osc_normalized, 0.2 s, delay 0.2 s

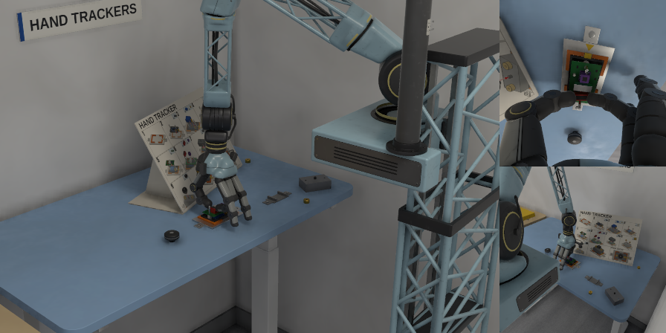R 549 169 885, -1 8 -100, -100 -8 0, 17, tips 0 -23 157, 30 98 175, 0 17 159, -30 95 176. Base. Camera -759 1564 1791, 60 -71 -38, -77 -64 0

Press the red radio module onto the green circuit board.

[-0.002, 0.001, 0.017, 0.000, 0.000, 0.000, 0.97, 0.000, 0.000, 0.000, 0.000, 0.000, 0.000, 0.000, 0.000, 0.000, 0.000, 0.000, 0.000, 0.000, 0.000, 0.000]
